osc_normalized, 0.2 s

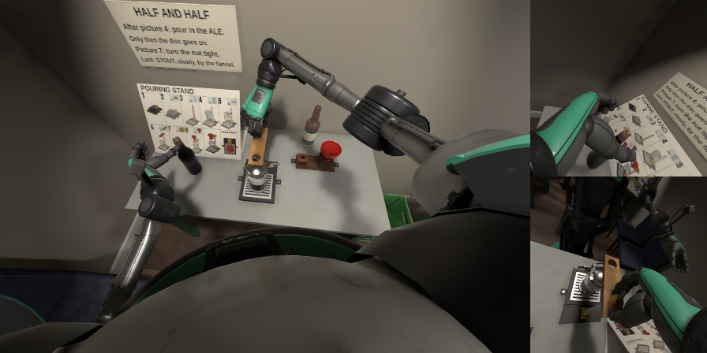R 499 -107 249, 4 -1 -100, -71 71 -3, 25, tips 15 26 125, 24 66 126, 6 67 126, -10 40 66, -22 39 59. L 460 208 292, 90 -33 -27, -35 -94 0, 88, tips 15 5 124, 21 -98 126, 4 -98 125, -13 -98 121, -28 -97 106. Base. Head -14 60. Camera 67 -16 704, 47 -12 -87, -24 -97 0

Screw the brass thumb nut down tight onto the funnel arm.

[-0.001, 0.000, -0.005, 0.006, -0.001, -0.284, 0.84, 0.008, 0.069, -0.021, -0.005, -0.029, -0.012, 0.000, -0.028, -0.012, 0.000, 0.001, -0.017, 0.005, 0.000, -0.010, 0.000, 0.000, 0.000, 0.000, 0.000, 0.000, -0.84, 0.000, 0.000, 0.000, 0.000, 0.000, 0.000, 0.000, 0.000, 0.000, 0.000, 0.000, 0.000, 0.000, 0.000, 0.000, 0.000, 0.000, 0.000, 0.000, 0.000]
